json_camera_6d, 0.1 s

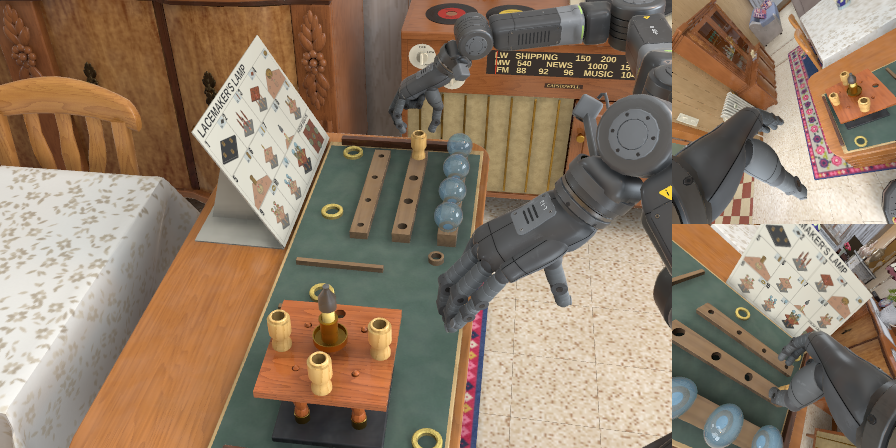R 170 -204 1624, 5 79 61, -99 -5 16, 44, tips 15 17 124, 24 76 125, 6 77 125, -10 41 66, -22 39 60. L 174 79 798, 6 79 61, 100 -7 0, 96, tips 15 12 123, 21 -106 124, 4 -106 125, -13 -107 122, -28 -104 102. Base. Camera 994, -6 -79 -61
{"right": {"position": [0.170, -0.204, 1.624], "rotation": [-0.155, 0.611, -0.776, -0.986, -0.052, 0.156], "gripper": 0.044, "thumb": [0.015, 0.017, 0.124], "index": [0.024, 0.076, 0.125], "middle": [0.006, 0.077, 0.125], "ring": [-0.010, 0.041, 0.066], "little": [-0.022, 0.039, 0.060]}, "left": {"position": [0.174, 0.079, 0.798], "rotation": [-0.044, -0.610, 0.791, 0.997, -0.071, 0.001], "gripper": 0.096, "thumb": [0.015, 0.012, 0.123], "index": [0.021, -0.106, 0.124], "middle": [0.004, -0.106, 0.125], "ring": [-0.013, -0.107, 0.122], "little": [-0.028, -0.104, 0.102]}, "base": [0.000, 0.000, 0.000]}

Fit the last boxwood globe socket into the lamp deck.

{"right": {"position": [0.179, -0.226, 1.671], "rotation": [-0.207, 0.606, -0.768, -0.977, -0.084, 0.197], "gripper": 0.044, "thumb": [0.016, 0.017, 0.124], "index": [0.024, 0.077, 0.125], "middle": [0.006, 0.077, 0.125], "ring": [-0.010, 0.041, 0.066], "little": [-0.021, 0.039, 0.060]}, "left": {"position": [0.174, 0.079, 0.798], "rotation": [-0.045, -0.611, 0.790, 0.997, -0.073, 0.000], "gripper": 0.096, "thumb": [0.015, 0.012, 0.123], "index": [0.021, -0.106, 0.124], "middle": [0.004, -0.106, 0.125], "ring": [-0.013, -0.107, 0.122], "little": [-0.028, -0.104, 0.102]}, "base": [0.000, 0.000, 0.000]}
